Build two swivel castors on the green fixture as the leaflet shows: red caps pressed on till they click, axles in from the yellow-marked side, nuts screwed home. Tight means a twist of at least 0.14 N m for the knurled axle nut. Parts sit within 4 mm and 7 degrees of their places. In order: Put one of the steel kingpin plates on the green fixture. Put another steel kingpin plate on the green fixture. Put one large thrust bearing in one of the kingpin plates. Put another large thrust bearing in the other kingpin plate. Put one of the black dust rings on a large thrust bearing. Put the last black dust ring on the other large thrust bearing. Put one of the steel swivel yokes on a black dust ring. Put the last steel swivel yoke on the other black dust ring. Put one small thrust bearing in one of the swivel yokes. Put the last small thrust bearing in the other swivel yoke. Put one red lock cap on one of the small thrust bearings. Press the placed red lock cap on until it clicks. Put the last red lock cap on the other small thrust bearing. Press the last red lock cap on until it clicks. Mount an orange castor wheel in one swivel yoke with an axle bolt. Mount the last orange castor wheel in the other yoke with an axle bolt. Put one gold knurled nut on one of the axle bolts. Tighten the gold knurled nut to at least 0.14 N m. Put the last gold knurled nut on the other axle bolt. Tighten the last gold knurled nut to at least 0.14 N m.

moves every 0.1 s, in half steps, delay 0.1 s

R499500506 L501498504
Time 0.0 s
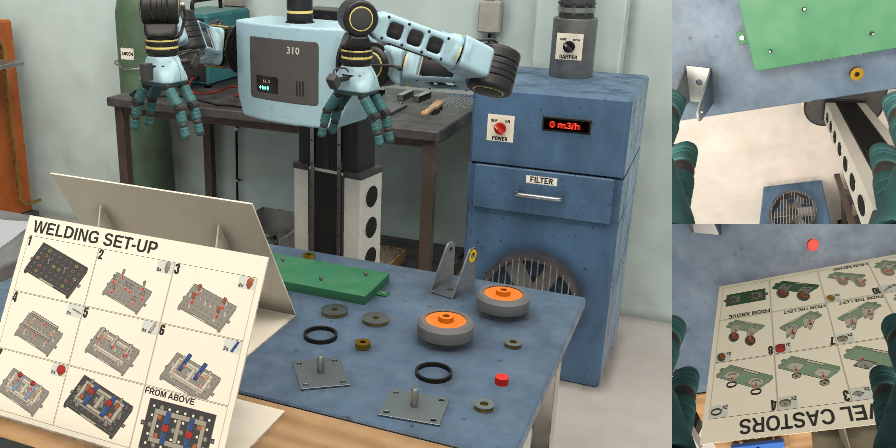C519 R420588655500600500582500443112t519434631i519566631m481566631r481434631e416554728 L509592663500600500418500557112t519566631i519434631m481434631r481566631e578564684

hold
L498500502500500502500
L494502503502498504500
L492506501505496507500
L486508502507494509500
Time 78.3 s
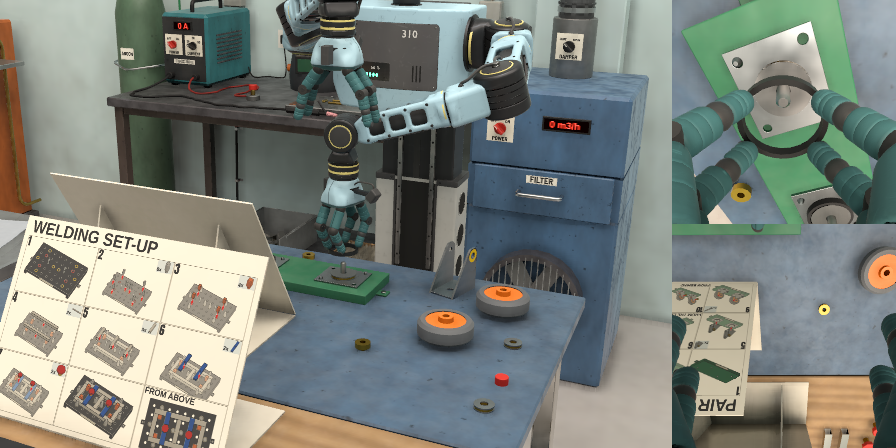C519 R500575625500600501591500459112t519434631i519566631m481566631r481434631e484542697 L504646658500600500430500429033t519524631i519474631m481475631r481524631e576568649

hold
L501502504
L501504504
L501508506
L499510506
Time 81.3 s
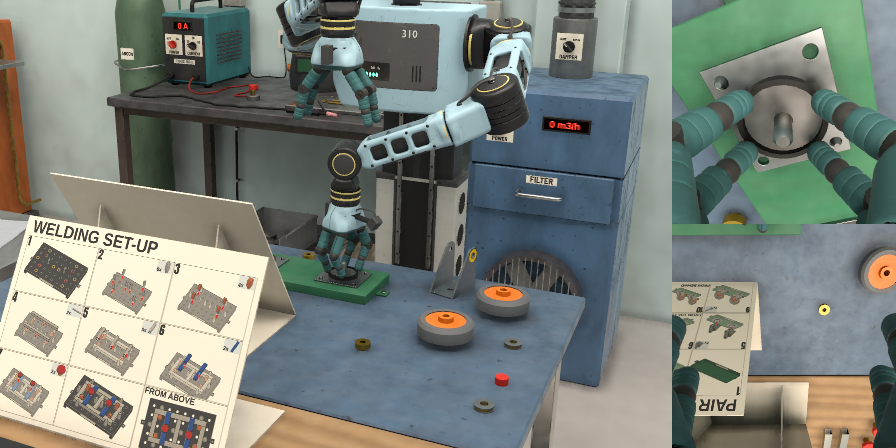C519 R500575625500600501591500459112t519434631i519566631m481566631r481434631e484541697 L504659658499600502430500429033t519524631i519474631m481475631r481524631e576575651

L500504502
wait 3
Lt499487496i500520494m500519494r500481493
Lt499495498i500510497m500509497r500491497
Lt499505499i500498499m500498499r500503499
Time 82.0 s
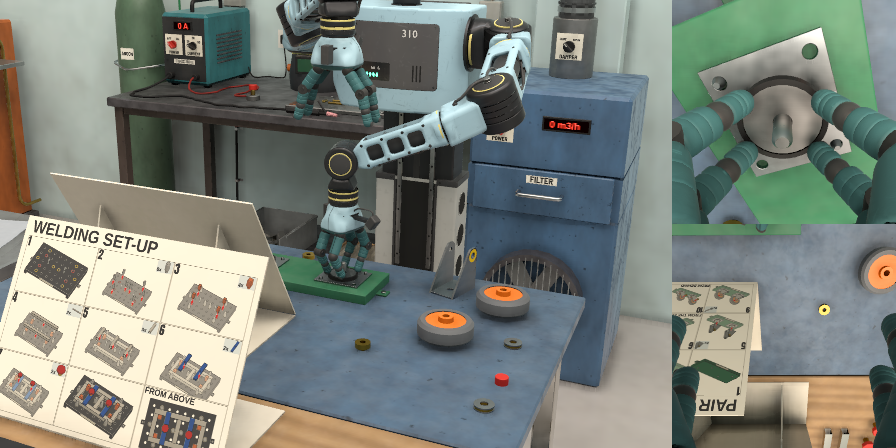C519 R500575625500600500591500459112t519434631i519566631m481566631r481434631e484542697 L504659658500600500430500429033t519524631i519474631m481475631r481524631e574575651

Lt499508500i500494500m500494500r500508500
Lt499509500i500493500m500492500r500509500
Lt500505501i500492500r500509500
Lr500504500
Li500499500m500499500r500501500
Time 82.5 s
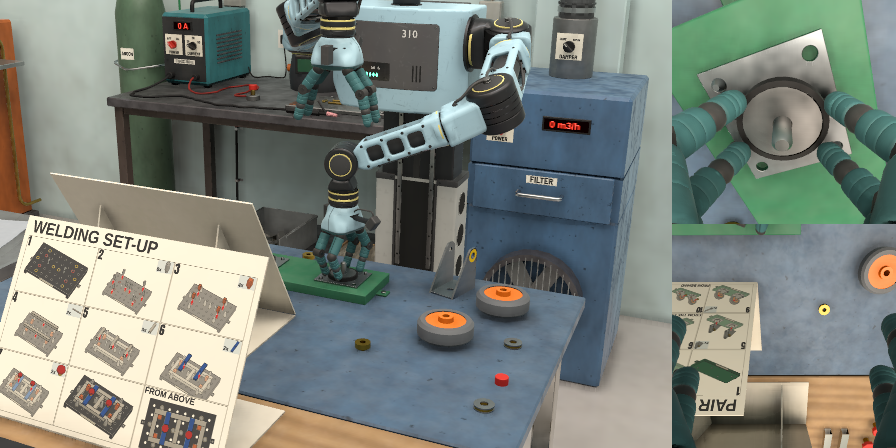C519 R500575625500600501591500459112t519434631i519566631m481566631r481434631e484542697 L504660658500600500430500429047t518532631i519469631m481469631r481531631e574575651

Lr500499500
Lm500501500
L500498502i500501500
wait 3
L500494502
L500488502
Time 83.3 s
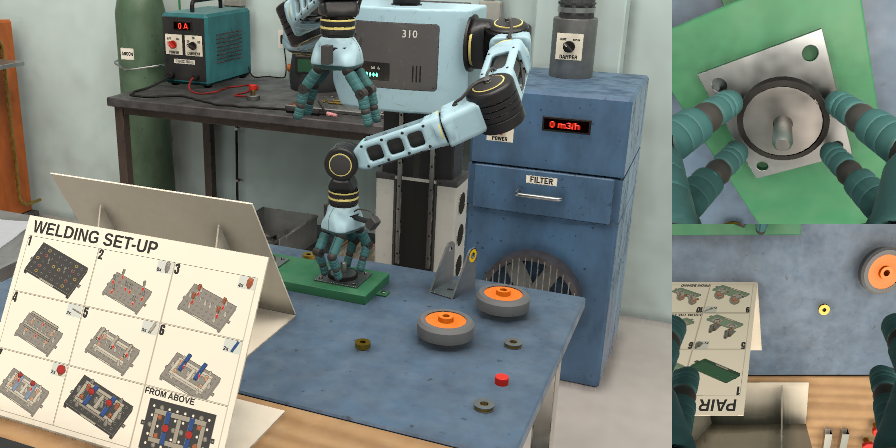C519 R500575625500600501591500459112t519434631i519566631m481566631r481434631e484541697 L504660658500600500430500429048t519532631i519468631m481468631r481532631e574575651

L504476501500504500500
L512464502500510500500
L528452500500524500500t500512500i500488500m500488500r500512500
L548444498500538500500t500513500i500487500m500487500r500513500
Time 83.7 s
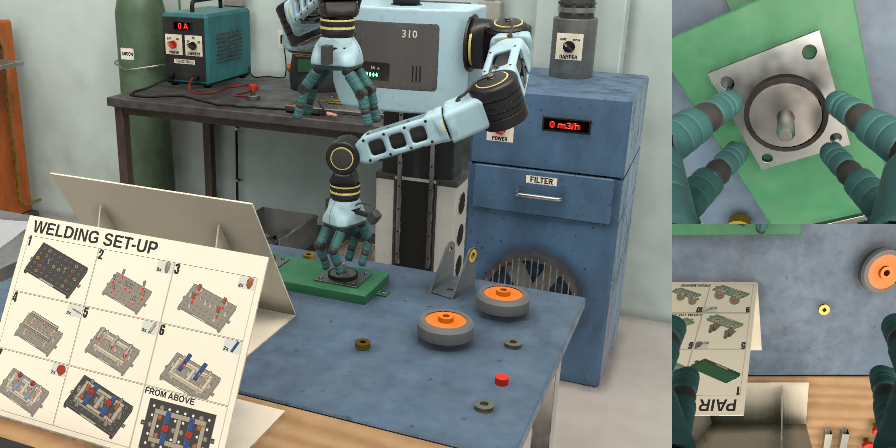C519 R500575625500600501591500459112t519434631i519566631m481566631r481434631e484542697 L505656658500600500428500431048t519532631i519468631m481468631r481532631e575573650

L570444495500554500500
L590448495500570498500
L602456495499580496500m500497500
L608460496501584494500
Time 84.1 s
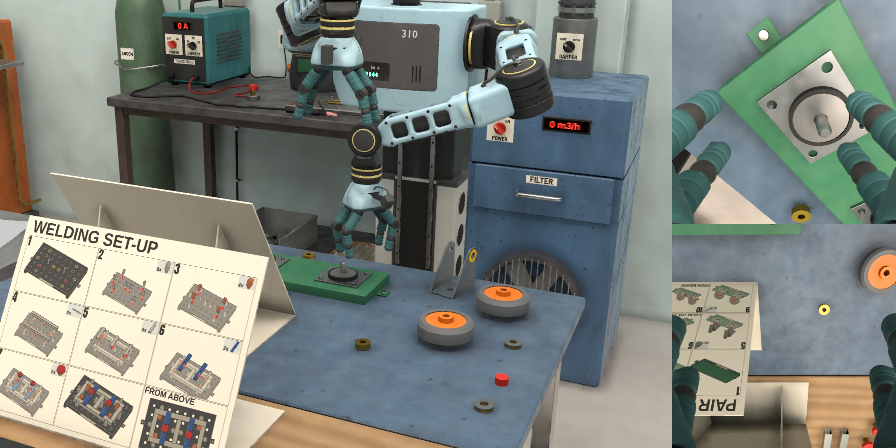C519 R500575625500600500591500459112t519434631i519566631m481566631r481434631e484542697 L517647657499600499410499457073t519544631i519456631m481456631r481544631e586567647

L611466498501586492500
L611468500501586490500e594464510
L613474500501586492500e597464518
L613480500503586494500
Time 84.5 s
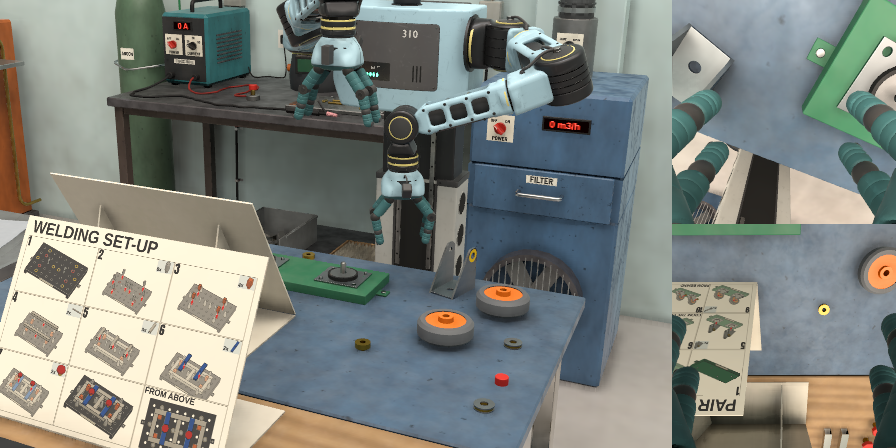C519 R500575625500600501591500459112t519434631i519566631m481566631r481434631e484542697 L535641656502600498400502505073t519545631i519455631m481455631r481545631e603561648

L607490501504582498500
L599500502504576501500
L583510502504564501500
L565514504502550502500
